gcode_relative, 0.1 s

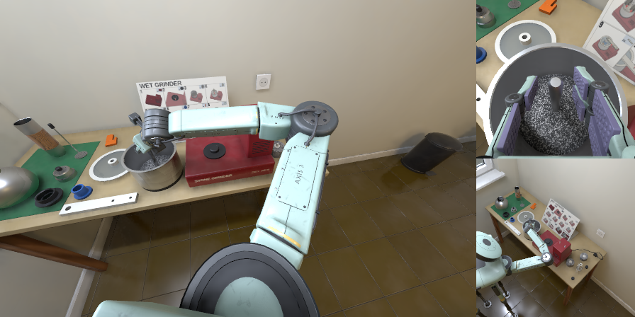R 619 410 943, 35 65 -67, 88 -48 0, 46. Base. Head 8 47. Camera 235 11 1344, 68 9 -73, 14 -99 0

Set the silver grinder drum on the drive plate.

G91 G1 X0.0 Y0.0 Z0.0 A0.0 B0.0 C0.0 S6.2
